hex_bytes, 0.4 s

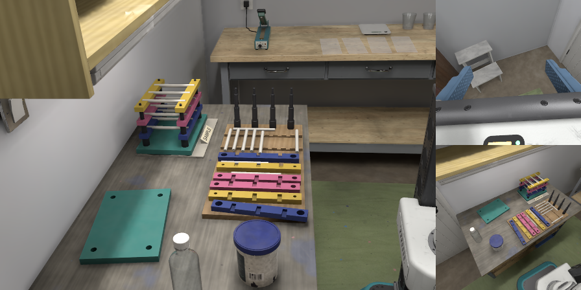R 377 348 262, -38 46 -80, -90 -1 43, 110. Base. Camera 706, -3 49 87, 100 6 0

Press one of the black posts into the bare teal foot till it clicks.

80580880380080080000086E8036B8
